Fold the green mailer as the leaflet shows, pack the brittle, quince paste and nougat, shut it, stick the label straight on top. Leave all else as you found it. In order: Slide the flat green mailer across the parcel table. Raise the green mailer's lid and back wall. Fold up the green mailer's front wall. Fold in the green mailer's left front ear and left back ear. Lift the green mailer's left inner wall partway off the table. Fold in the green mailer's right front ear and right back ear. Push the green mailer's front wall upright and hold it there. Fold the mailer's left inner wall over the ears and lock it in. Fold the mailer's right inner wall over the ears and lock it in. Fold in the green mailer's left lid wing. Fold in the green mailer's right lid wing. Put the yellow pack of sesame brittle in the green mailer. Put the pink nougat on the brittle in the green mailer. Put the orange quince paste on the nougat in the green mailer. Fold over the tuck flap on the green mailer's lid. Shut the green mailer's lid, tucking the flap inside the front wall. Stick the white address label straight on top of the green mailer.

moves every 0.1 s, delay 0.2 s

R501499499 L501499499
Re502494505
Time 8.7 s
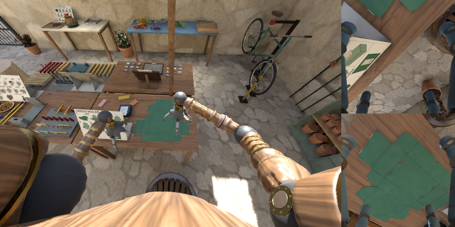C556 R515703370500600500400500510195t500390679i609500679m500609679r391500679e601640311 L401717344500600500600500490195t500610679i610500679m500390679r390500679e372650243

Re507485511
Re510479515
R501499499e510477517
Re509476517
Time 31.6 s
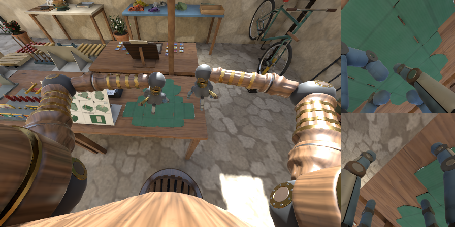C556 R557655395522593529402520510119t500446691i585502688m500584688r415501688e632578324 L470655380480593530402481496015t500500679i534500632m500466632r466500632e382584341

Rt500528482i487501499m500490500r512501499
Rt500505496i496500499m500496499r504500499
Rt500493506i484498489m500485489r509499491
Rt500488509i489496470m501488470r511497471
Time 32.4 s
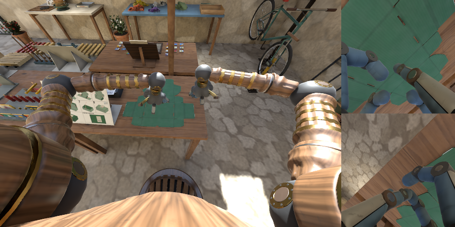C556 R557655395522593529402520510000t500525661i523501653m499538665r475501654e632578324 L470655380480593530402481496015t500500679i534500632m500466632r466500632e382585341

Rt500495503i505500496m500503496r495500496
Ri503500496m500501496r498500496
R491501506 L493500508
R476502519 L482502524
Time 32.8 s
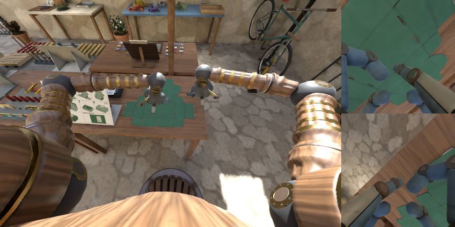C556 R557655395522593529402520510015t500500678i533500634m500535635r467500635e632578324 L470655380480593530402481496015t500500679i534500632m500466632r466500632e382585341

R465503529 L474503537
R462504532e458502527 L471503541
R462504531e457501525 L471502540501500500500
R463502531502499500500e457503522 L473501539
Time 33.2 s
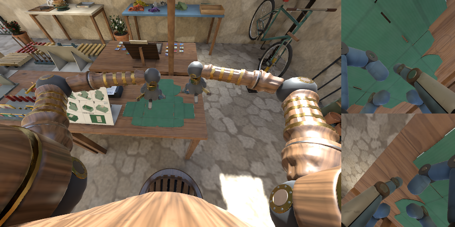C556 R546657404522593528402520510015t500500679i534500632m500534632r466500632e623579331 L462657392480593530402480496015t500500679i534500632m500466632r466500632e378584339

R464503530e455505520 L474501538
R464504530e454503518 L473502539
R468509527 L473502540
R475517522 L474503539
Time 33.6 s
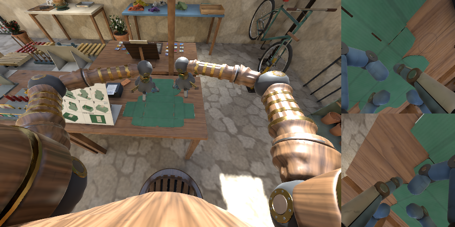C556 R530659418522593529403520509015t500500679i534500632m500534632r466500632e604580341 L450658410480593530402480496015t500500679i534500632m500466632r466500632e375581337

R485529514 L477508534e504501503
R495540506 L483516526502501501500
R501535501 L490527517
R501517499 L497539508
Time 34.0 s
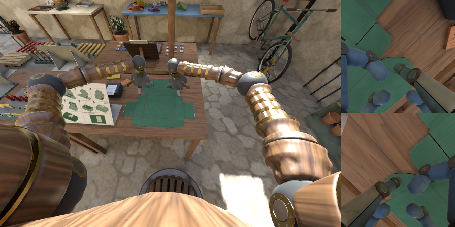C556 R520669427522593529403520509015t500500679i534500632m500534632r466500632e589584345 L439661426480593530402480496015t500500679i534500632m500466632r466500632e375581336

L500535501501500500500
L501517498
hold
L502499498
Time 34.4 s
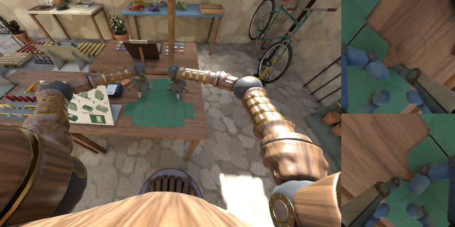C556 R520676427522593530402520509015t500500679i534500632m500534632r466500632e587589344 L437675429480593531402480496015t500500679i534500632m500466632r466500632e377588336

hold
hold
hold
L501499499
L502499499
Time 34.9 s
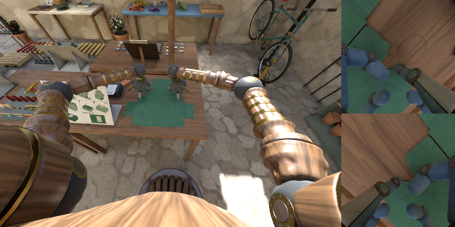C556 R520676427522593530402520509015t500500679i534500632m500534632r466500632e587589344 L437676429480593531402480497015t500500679i534500632m500466632r466500632e377589336

hold
hold
hold
R502506498 L500505499e505501503
R503512498500501500500 L500512499499500500500
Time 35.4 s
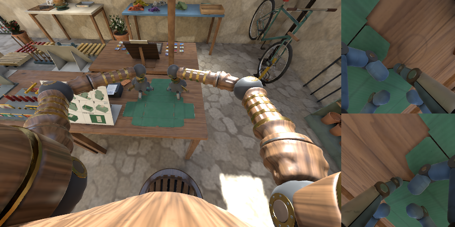C556 R520676427522593530402520509015t500500679i534500632m500534632r466500632e587589344 L437676429480593531402480497015t500500679i534500632m500466632r466500632e377589336

R502511498 L501512498
R501508499 L501508498
R501507498 L501506498
R501509498 L501509498
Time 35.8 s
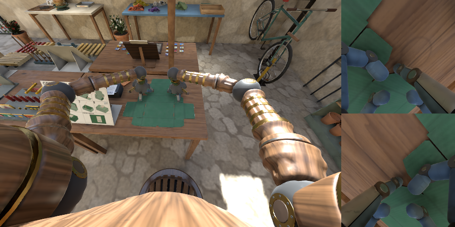C556 R521680427522593530403520510015t500500679i534500632m500534632r466500632e586592344 L437680429480593530402480497014t500500679i534500632m500466632r466500632e378591337

R500510499 L502510499
hold
Rt500498501
Lt500502501
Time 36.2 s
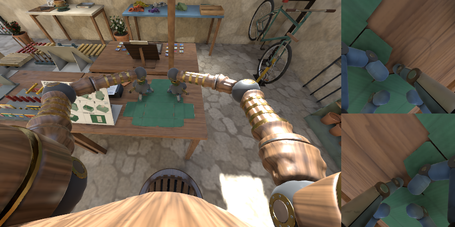C556 R521681428523592531403520510013t500501678i534500632m500534632r466500632e586592345 L437681431479593531402479496013t500499678i534500632m500466632r466500632e378592338

R499509498t500497502 L502509498
R500506495e501500500 L505506496
R500503492 L508503493
R500502487 L511502491t500501501
R501501485499500501500t500497502 L512501491
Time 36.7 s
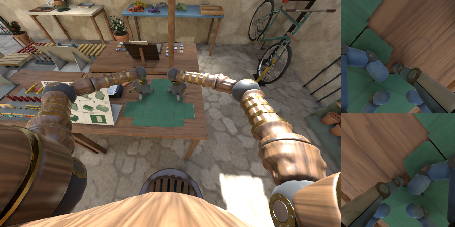C556 R521680428523592531403520510014t500501678i534500632m500534632r466500632e586592345 L437680430479593531402479496015t500500679i534500632m500466632r466500632e379592338

R505501483t500496502 L514502492
R510501481 L515502493500500499500
R514501478t500496501 L517502489
R518501477 L518502485e506501504
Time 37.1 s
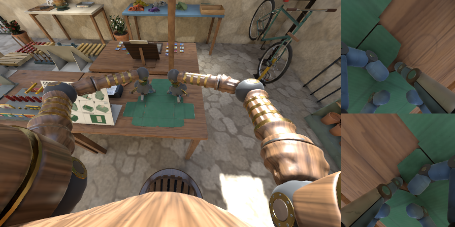C556 R521680422522593530402520510015t500500679i534500632m500534632r466500632e591592343 L442680427479593531402479497018t500504681i534500632m500466632r466500632e380592338

R519501476t500498500e522500492 L519502480t500497498e505502503
R519501476499501500500 L520502476
R519501476 L521502474t500496498
R519501477t500499501 L521501474499501500500t500497498
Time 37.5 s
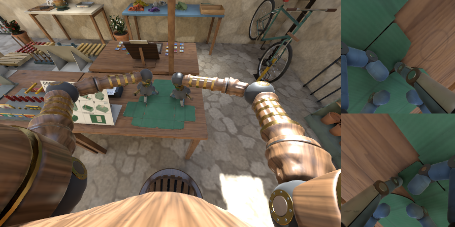C556 R528680412522593530402520510016t500499679i534500632m500534632r466500632e601592339 L449680422480593531402480496017t500502680i534500632m500466632r466500632e381592338

R519501477t500497502 L521501474
R519501476 L521501475
R519501476t500499501e519500490 L521501475
R519501476e519499490 L520501475
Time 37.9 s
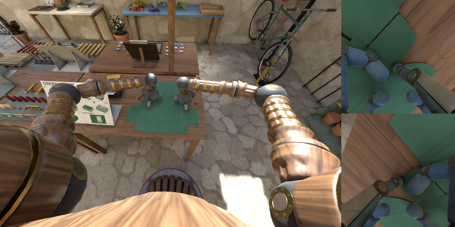C556 R535680403522593530402519510015t500499678i534500632m500534632r466500632e611593335 L457680411480593531402480497013t500499678i534500632m500466632r466500632e382594338

R519501476499501500500e519501488 L520501475e509504505
R519501476e519502487 L521501475
R519501477e520501486 L521501475500501500500t500499500
R519501477e518500487 L520501474
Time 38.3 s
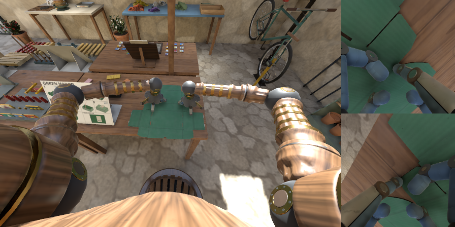C556 R543680393522593530403520511015t500500679i534500632m500534632r466500632e621592330 L465680401480593531402480497014t500499678i534500632m500466632r466500632e385596340

R518501478 L520501474
R516501479 L519501476t500500501
R513501483 L515501481
R511501486 L512502484t500501500
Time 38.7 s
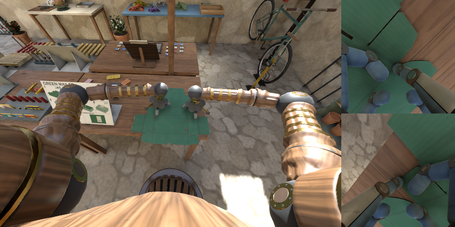C556 R551680384522593530403519511015t500500679i534500632m500534632r466500632e629592324 L474680391480593532402480498014t500499678i534500632m500466632r466500632e389598342

R510501487 L511502486t500499499
R509501487 L511502486499501500500t500499499
R509501488 L510502486
R509501489499501500500 L510502487t500498498
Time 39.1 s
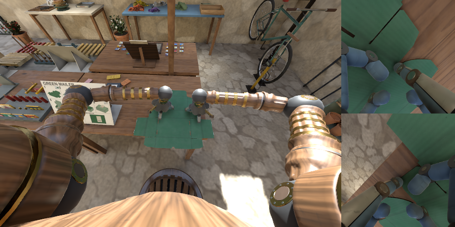C556 R556680378522593530403519511015t500500678i534500632m500534632r466500632e635592319 L480680384480593532402480498016t500501680i534500632m500466632r466500632e392601343

R506501492 L507502491t500497498
hold
Lt500496498
R499501499500500500500
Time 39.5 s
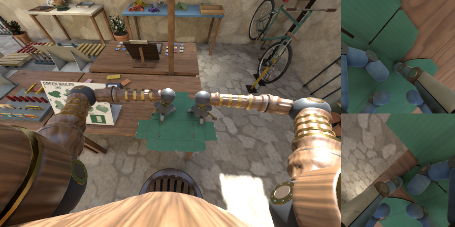C556 R559680374522593529403519512015t500500679i534500632m500534632r466500632e638592316 L483680380480593532402480499016t500502679i534500632m500466632r466500632e395602344

Lt500496498
R500500499 L500500498t500496498
R501492500 L499491499t500495498
R501481501 L497480500
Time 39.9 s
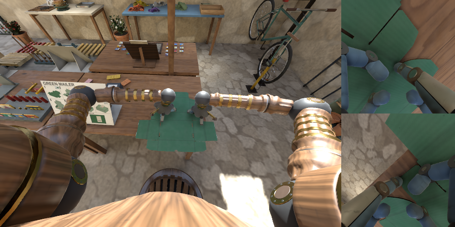C556 R559680374522593529403520512016t500499679i534500632m500534632r466500632e638592316 L483680380480593532402480499016t500502679i534500632m500466632r466500632e395602344

R502468500t500501500e504481503 L490467499t500499499e489482501
R504459497t500502499e506476502 L482459496t500502501e482477498
R505454497e507475500 L477455495t500503501e478476495
R505456497e506476499 L478457494e478479494
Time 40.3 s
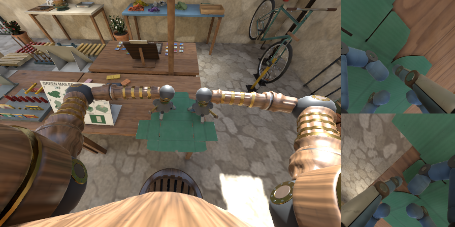C556 R559672374522593529403519512016t500498680i534500632m500534632r466500632e639587316 L481672379481593531402480499011t500497677i534500632m500466632r466500632e392598343

R503472498 L486473496e488486497
L495491499
hold
hold
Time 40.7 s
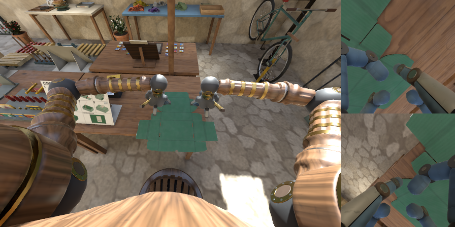C556 R561655373522593529403519512015t500500679i534500632m500534632r466500632e643578316 L473655378481593532402481499014t500500678i534500632m500466632r466500632e384589342

hold
hold
R499498498 L499499498
L498500498
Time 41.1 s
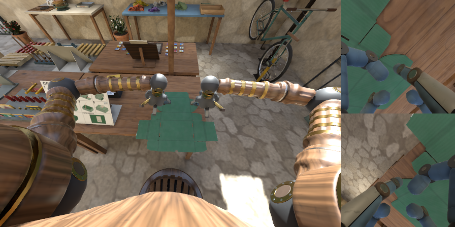C556 R561656373522593529403519512015t500500679i534500632m500534632r466500632e642577315 L473655378481593531402480499014t500500678i534500632m500466632r466500632e384589341

hold
hold
L500499499
hold
